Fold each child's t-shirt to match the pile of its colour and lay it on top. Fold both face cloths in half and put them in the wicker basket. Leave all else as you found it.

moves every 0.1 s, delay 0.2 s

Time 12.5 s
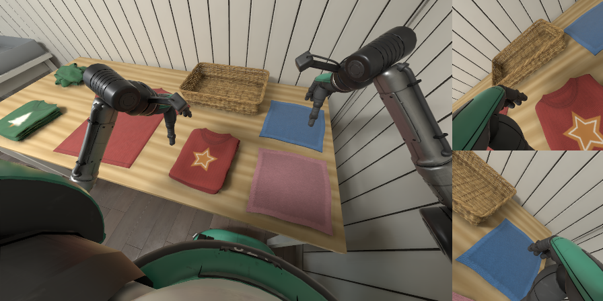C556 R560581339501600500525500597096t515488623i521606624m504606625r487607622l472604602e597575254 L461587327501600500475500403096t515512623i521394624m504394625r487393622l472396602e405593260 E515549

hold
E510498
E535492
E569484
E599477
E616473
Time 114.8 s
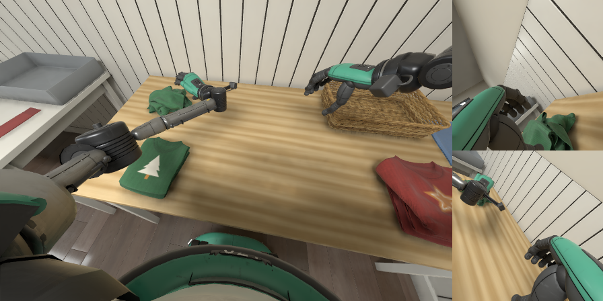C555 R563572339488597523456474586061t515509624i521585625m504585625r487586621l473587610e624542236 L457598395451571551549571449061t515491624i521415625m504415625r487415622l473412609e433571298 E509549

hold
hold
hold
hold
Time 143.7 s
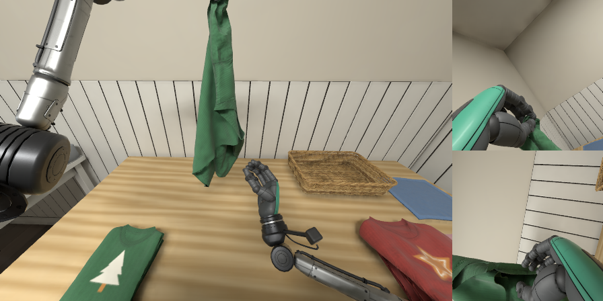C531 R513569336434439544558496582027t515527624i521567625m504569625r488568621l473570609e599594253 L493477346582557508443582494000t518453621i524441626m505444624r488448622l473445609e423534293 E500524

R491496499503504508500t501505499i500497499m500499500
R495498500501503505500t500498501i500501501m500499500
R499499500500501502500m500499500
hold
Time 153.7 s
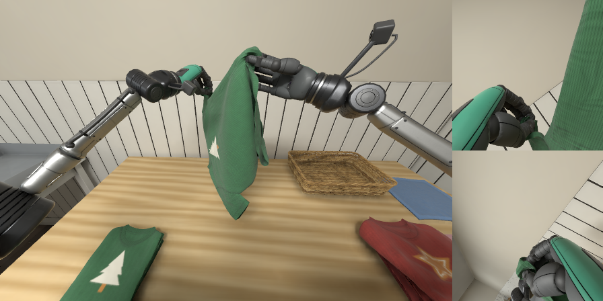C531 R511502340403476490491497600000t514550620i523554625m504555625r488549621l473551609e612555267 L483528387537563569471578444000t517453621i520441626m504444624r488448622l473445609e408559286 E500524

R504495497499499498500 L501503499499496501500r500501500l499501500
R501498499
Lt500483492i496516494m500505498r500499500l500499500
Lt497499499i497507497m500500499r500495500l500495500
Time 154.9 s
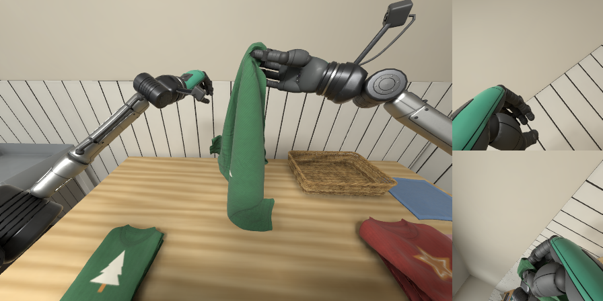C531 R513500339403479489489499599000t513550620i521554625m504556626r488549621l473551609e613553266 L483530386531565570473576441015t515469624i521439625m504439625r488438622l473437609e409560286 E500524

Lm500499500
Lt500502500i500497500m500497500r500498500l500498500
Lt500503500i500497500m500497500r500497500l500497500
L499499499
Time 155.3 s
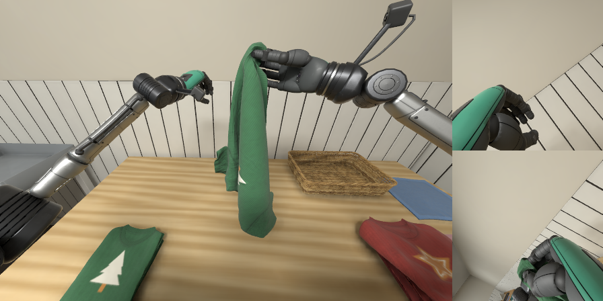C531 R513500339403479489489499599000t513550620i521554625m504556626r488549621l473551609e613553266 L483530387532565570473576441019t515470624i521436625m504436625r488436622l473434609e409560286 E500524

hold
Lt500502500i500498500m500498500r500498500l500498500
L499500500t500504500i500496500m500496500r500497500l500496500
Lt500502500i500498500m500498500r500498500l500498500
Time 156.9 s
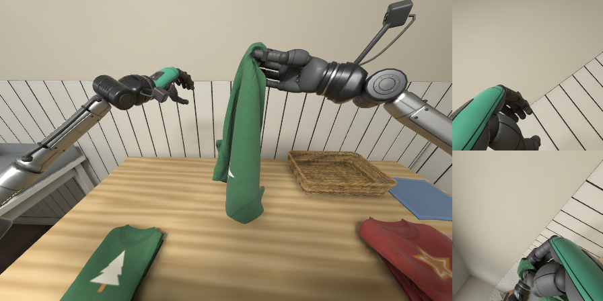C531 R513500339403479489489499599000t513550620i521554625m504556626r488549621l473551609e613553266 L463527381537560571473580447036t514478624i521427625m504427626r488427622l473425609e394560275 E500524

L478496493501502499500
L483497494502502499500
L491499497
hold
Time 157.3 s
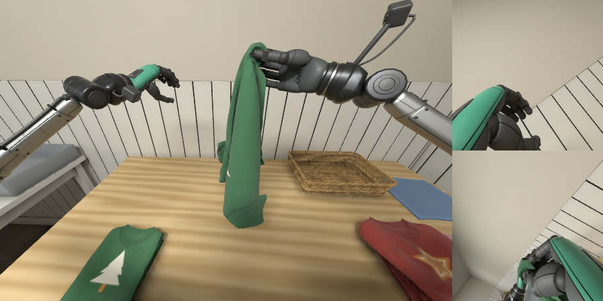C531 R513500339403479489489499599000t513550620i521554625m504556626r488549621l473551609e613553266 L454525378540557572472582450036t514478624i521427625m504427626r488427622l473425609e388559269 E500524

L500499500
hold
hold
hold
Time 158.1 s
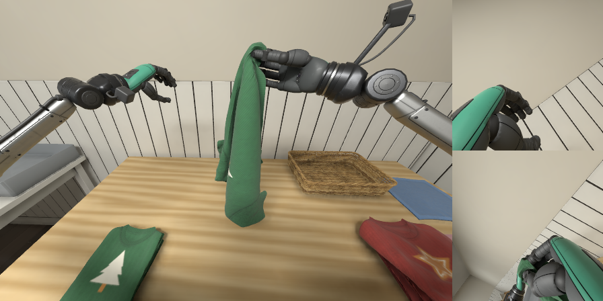C531 R513500339403479489489499599000t513550620i521554625m504556626r488549621l473551609e613553266 L453525377540557572472582450036t514478624i521427625m504427626r488427622l473425609e387558269 E500524

hold
hold
hold
hold
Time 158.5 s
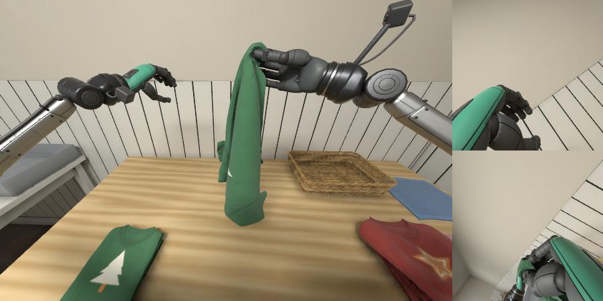C531 R513500339403479489489499599000t513550620i521554625m504556626r488549621l473551609e613553266 L453525377540557572472582450036t514478624i521427625m504427626r488427622l473425609e387558269 E500524

hold
hold
hold
hold
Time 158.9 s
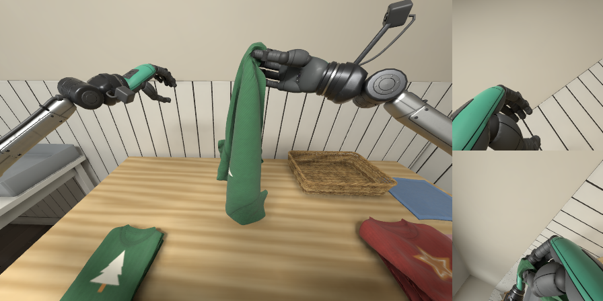C531 R513500339403479489489499599000t513550620i521554625m504556626r488549621l473551609e613553266 L453525377540557572472582450036t514478624i521427625m504427626r488427622l473425609e387558269 E500524

hold
hold
hold
hold
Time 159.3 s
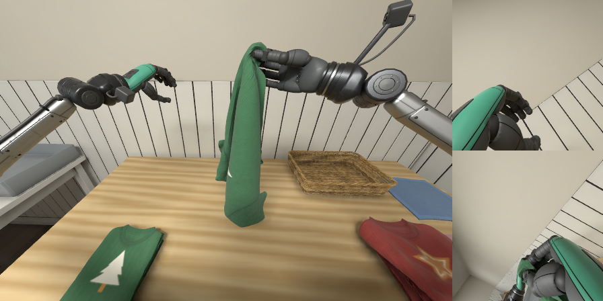C531 R513500339403479489489499599000t513550620i521554625m504556626r488549621l473551609e613553266 L453525377540557572472582450036t514478624i521427625m504427626r488427622l473425609e387558269 E500524

hold
hold
hold
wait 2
R500501505502503496500 L496502499498500501500t501501500i500499500m500499500r500499500l499499500
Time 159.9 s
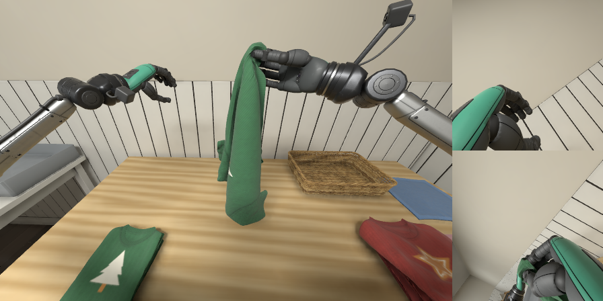C531 R513500339403479489489499599000t513550620i521554625m504556626r488549621l473551609e613553266 L453525377540557572472582450036t514478624i521427625m504427626r488427622l473425609e387558269 E500524

R501502512504507492500 L492504498497500502500t501502500i500498500m500498500r500498500l499498500e494493495
R501503517505509491500 L487506497497500502500
R501504521505509491500 L485507497497500502500t500502500i500498500r500498500l500498500
R501505525505508491500 L483507497496500502500m500499500
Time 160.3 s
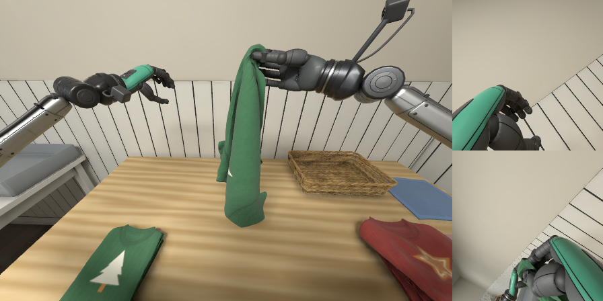C531 R513501344401488497498495600000t513550620i521554625m504556626r488549621l473551609e613549266 L450527377539560570471580447039t515480624i521426625m504426626r488425622l472423609e385556267 E500524

R502506528505508491500 L482508496496500502500t500502500m500498500
R503507530505509491500 L482510496497501502500i500499500r500499500l500499500
R502507531505509491500 L483510496497501502500t500502500i500499500r500498500l500498500
R502508531505508491500 L485510495496500502500i500499500
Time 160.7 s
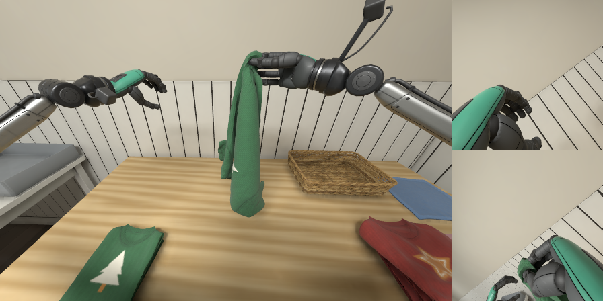C531 R514505356400501509509487599000t513550620i520554625m504556626r488549621l473551609e610546271 L442531375537565566468576444042t515482624i521425625m504424626r488424622l472422609e382555262 E500524

R503509532505509491500 L486511495496500502500t500502500i500498500m500499500l500498500
R503510531504509491500e490495510 L490511495497500502500
R502510529505509492500e490494510 L494511495497500502500m500498500r500499500
R502510527505509492500 L498511494496499502500t500501500
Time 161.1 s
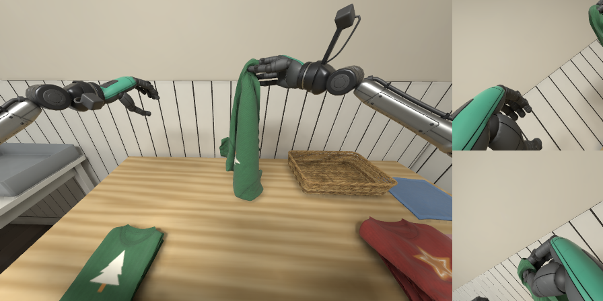C531 R515509370403514522519478596000t513551620i520554625m504556626r488549621l473551609e605545276 L436536373536569563466572440046t515483624i521423625m504423626r488422622l473420609e380555259 E500524

R503512525505509491500 L500512494495499502500t500501500i500499500r500499500
R503511520505508491500 L501513494495499502500
R502513516505508491500 L502514493495499503500t500501500r500499500l500499500
R502514511505509491500 L502515492495499503500
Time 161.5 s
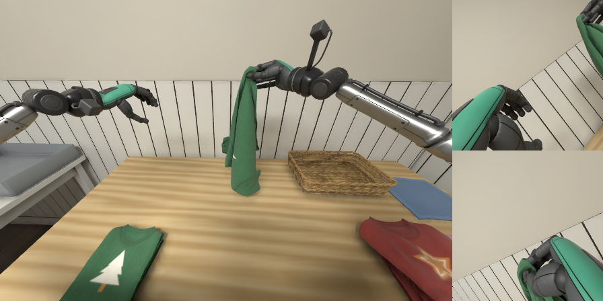C531 R517514382409523535527467591000t513551620i520554625m504556626r488549621l473551609e601544280 L436541370533574558465567435048t515484624i521422625m504421626r488422622l473420609e378555256 E500524

R502514506504508492500 L502515491495500502500t500501500i500499500m500499500r500499500
R503515499502504493500 L502516490495500502500
R505518493500499495500 L502517490495499503500t500501500r500499500l500499500
R506522485498496496500 L503518490495499503500
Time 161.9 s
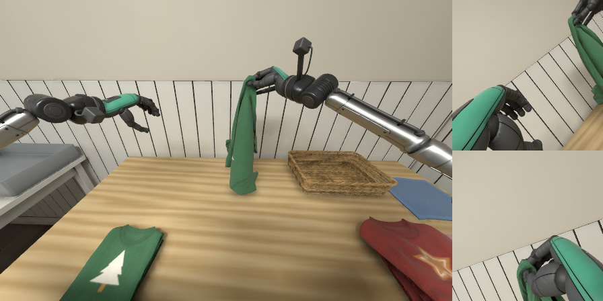C531 R518521385417532545531459586000t513551620i520554625m504556626r488549621l473551609e600548281 L437548367529579553463561430049t515485624i521421625m504421626r487421622l473419609e377555254 E500524

R506524479498496496500t506521488e518500483 L504518490495499502500t500501500i500499500m500499500r500499500
R506526474498496496500 L503518489495499502500
R506529470498496496500 L502518489496499503500t500501500r500499500l500499500
R504530468498495496500 L503519489495499503500
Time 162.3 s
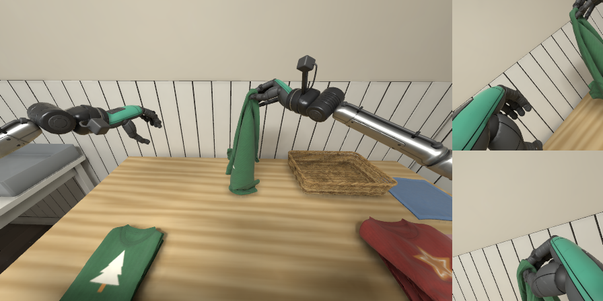C531 R521532377416538540524460588000t513551620i520554625m504557626r488549621l473551609e607549274 L438557362526584548462554425051t515486624i521420625m504420626r487420622l473418610e376554251 E500524

R504530467498495496500 L503518490495500502500t500501500i500499500m500499500r500499500
R503529468497496495500 L503517490495500502500
R501528469497496495500 L503518490495499503500t500501500r500499500l500499500
R500527470498495495500 L503518490495499503500
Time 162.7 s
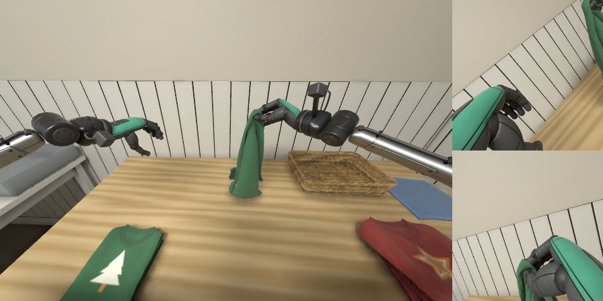C531 R523545363417544534517461591000t513551620i520554625m504557626r488549621l473551609e615552263 L439565357522588542461547421052t515487624i521420625m504419626r487419622l473417609e375554248 E500524

R499527471498495494500 L503517490495499502500t500501500i500499500m500499500r500499500
R498528470498495494500 L503516491495499502500
R498528468498495494500 L503515491495499503500t500501500r500499500
R498529468498496493500 L502514491495499503500
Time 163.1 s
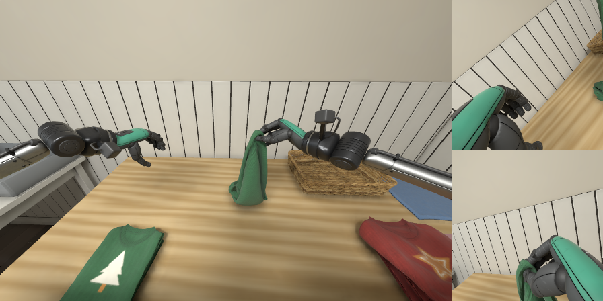C531 R522558350419551527508463593000t513551620i520554625m504557626r488549621l473551609e620552255 L440573353518592535461540417054t515488624i521419625m504418626r487418622l473416609e374555247 E500524

R498527469499496493500 L502513492496499502500t500501500i500499500l500499500
R497525471499495494500 L502512493496500502500
R497523473498495494500 L502511494495500502500t500501500m500499500r500499500
R498519478498495494500 L502509495495499503500
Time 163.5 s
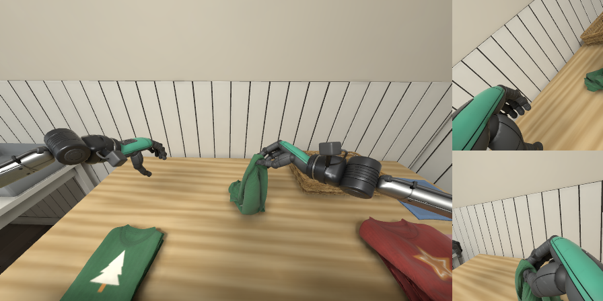C531 R522570336422559521498465594000t513551620i520554625m504557626r488549621l473551609e623552247 L441579349514594529460533414055t515488624i521418625m504418626r487417622l473415609e374555247 E500524

R498515483498496494500 L502507496495499503500
R499508490499498496500 L501504498
hold
hold
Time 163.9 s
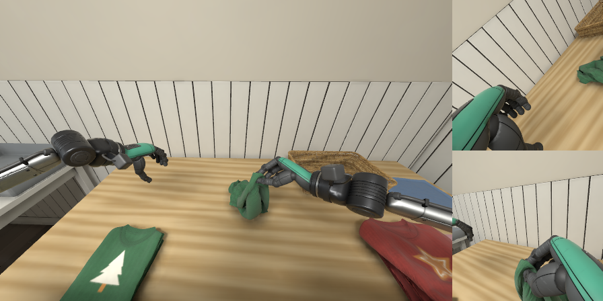C531 R521577329426566516491467594000t513551620i520554625m504557626r488549621l473551609e624551244 L441582347511597523460526412056t515489624i521418625m504417626r487417622l473415609e375556248 E500524

R499500500500499500500
hold
hold
hold
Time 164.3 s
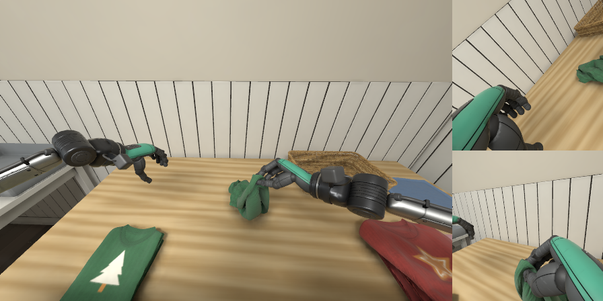C531 R521577329426566515490467594000t513551620i520554625m504557626r488549621l473551609e624551244 L441582347511597523460526412056t515489624i521418625m504417626r487417622l473415609e375556248 E500524

E500507
E500529
E500557
E500578
E500577
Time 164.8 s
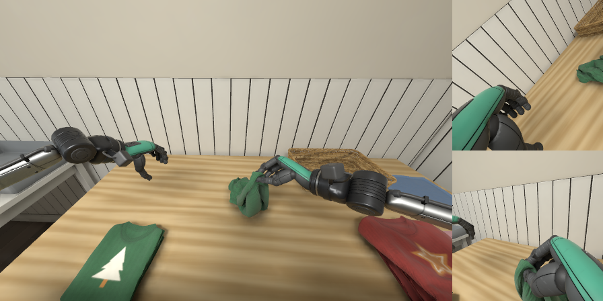C534 R521576329426566515490467594000t513551620i520554625m504557626r488549621l473551609e624549244 L441581348511597523460526412056t515489624i521418625m504417626r487417622l473415609e375554248 E500528

E500554
hold
hold
hold
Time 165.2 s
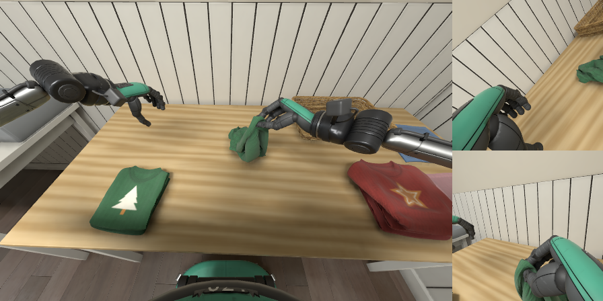C551 R521569331426566515490467594000t513551620i520554625m504557626r488549621l473551609e624543246 L441574350511597523460526412056t515489624i521418625m504417626r487417622l473415609e375548250 E500545

hold
hold
hold
R501503496501496496500 L503500501500502500500
R503507493502492492500 L506501503499503500500
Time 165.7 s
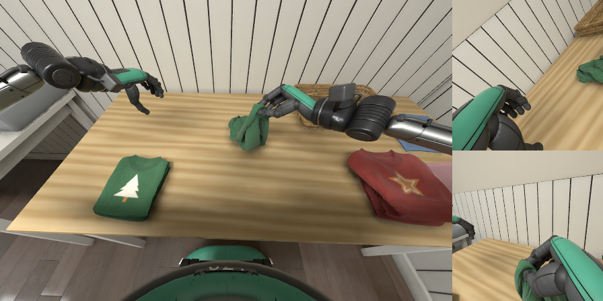C552 R521568331426566515490467594000t513551620i520554625m504557626r488549621l473551609e624542246 L441574350511597523460526412056t515489624i521418625m504417626r487417622l473415609e375547250 E500546

R504510490502490491500 L509502505499504500500
R504513488502490491500 L510502505499504501500e505502511
R504515486502490491500 L511502506499504501500
R504516484502490491500 L511502507499505500500
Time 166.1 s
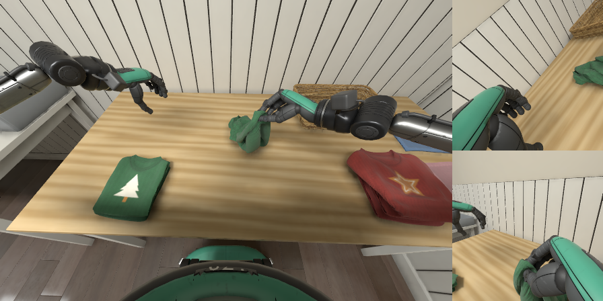C552 R523573326433574507474467591000t513551620i520554625m504557626r488549621l473551609e624540245 L445574351511597521455524414056t515489624i521418625m504417626r487417622l473415609e377549254 E500546

R505517483502490491500 L513503507499505500500
R506518483502490491500 L514503507500504501500
R506519483502489491500 L514504506500504501500
R506518483502489491500 L515504506499504500500
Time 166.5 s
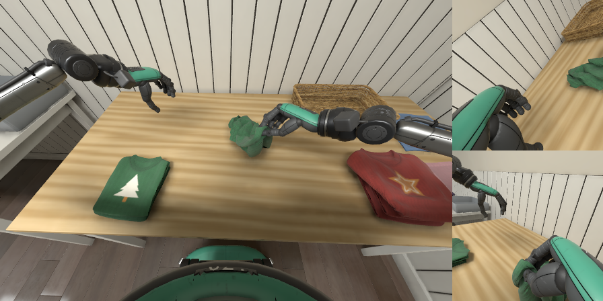C552 R525581319443582500457469585000t513551620i520554625m504557626r488549621l473551609e625540242 L450576355512597520449523417056t515489624i521418625m504417626r487417622l473415609e380551260 E500546

R505517484502490491500 L516503506499504500500
R505516484502490491500 L517503505499504500500
R507516485502490492500 L516504503499504501500
R508516485502491493500 L517504502500504501500
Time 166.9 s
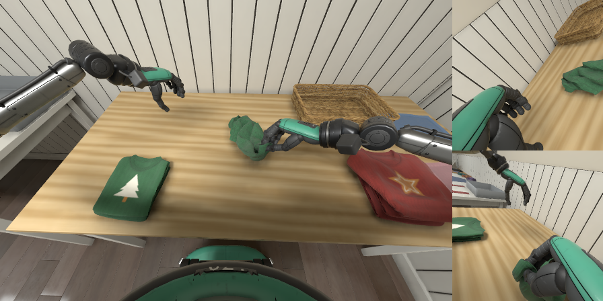C552 R528589312454589495440474576000t513551620i520554625m504557626r488549621l473551609e626539240 L457577357513598517444521420056t515489624i521418625m504417626r487417622l473415609e384553266 E500546

R509517485502491492500 L518505501500504501500
R510517484502491492500 L519505500499504500500
R511517484501491493500 L521505500499503500500
R512517484501492493500 L523506499499503501500
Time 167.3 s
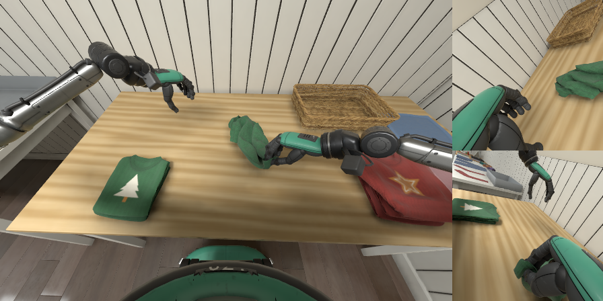C552 R532596305465594492428479566000t513551620i520554625m504557626r488549621l473551609e626539237 L465580358513598515439520424056t515489624i521418625m504417626r487417622l473415609e388555270 E500546

R512517484502492492500 L525508499499503501500
R511516485502491492500 L527508499500503501500e513502512
R511516486501491492500 L528508499500503501500
R510514488502491492500 L529508500499503501500
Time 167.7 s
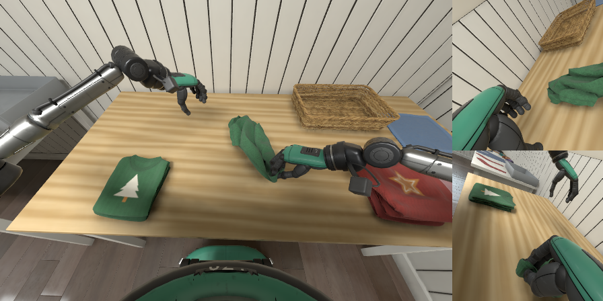C552 R538604298477597491418486556000t513551620i520554625m504557626r488549621l473551609e627538234 L475583357512598514435518426056t515489624i521418625m504417626r487417622l473415609e394557276 E500546

R508512489502491493500 L530510500499503500500
R507509491501491493500 L531509499500504500500
R505506494501491492500 L531510499500504501500
R502504496502492493500 L531510499499503501500
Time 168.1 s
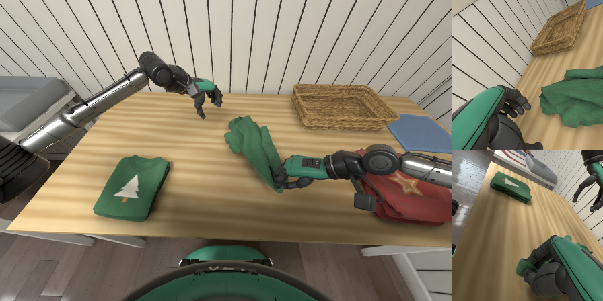C552 R542610293489599491410494544000t513551620i520554625m504557626r488549621l473551609e627538233 L488587357512599512431516429056t515489624i521418625m504417626r487417622l473415609e402560281 E500546

R500502498501495496500 L531510499499503501500
L531509498500503501500
L531509498500503500500
L529509499499503500500
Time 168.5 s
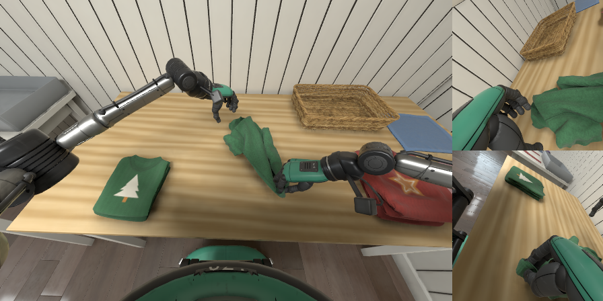C552 R543611293496600492407500537000t513551620i520554625m504557626r488549621l473551609e626539235 L502592356510599510427514433056t515489624i521418625m504417626r487417622l473415609e412562286 E500546

L528509499499503501500
L527508499500503501500e520499508
L525508499500503501500
L523508499499503500500
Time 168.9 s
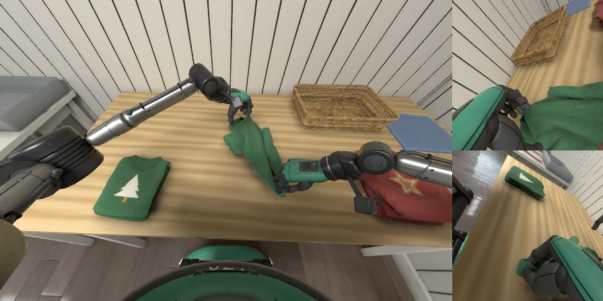C552 R543611293496600492407500537000t513551620i520554625m504557626r488549621l473551609e626539235 L514595356510599508424513436056t515489624i521418625m504417626r487417622l473415609e421563290 E500546

L521506499499504500500
L519506499500504501500
L517505499500503501500
L514504499500503500500
